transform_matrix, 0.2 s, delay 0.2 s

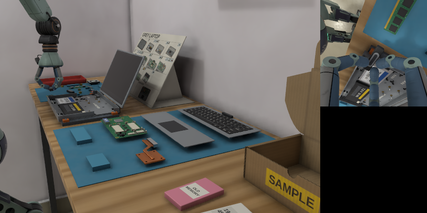R 245 155 56, -6 -11 -99, 100 -2 -6, 13, tips 0 -18 133, 11 7 132, -9 7 132. Base. Camera 99 -1183 345, 41 87 -28, 90 -43 -2
matrix: 0.017 0.998 -0.060 0.245 0.993 -0.024 -0.115 0.155 -0.116 -0.058 -0.992 0.056; gripper: 0.013; thumb: 0.000 -0.018 0.133; index: 0.011 0.007 0.132; middle: -0.009 0.007 0.132
base: 0.000 0.000 0.000

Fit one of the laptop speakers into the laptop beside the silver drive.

matrix: 0.004 0.997 -0.078 0.241 0.987 -0.016 -0.160 0.101 -0.160 -0.077 -0.984 0.046; gripper: 0.009; thumb: 0.000 -0.016 0.131; index: 0.011 0.006 0.131; middle: -0.009 0.004 0.131
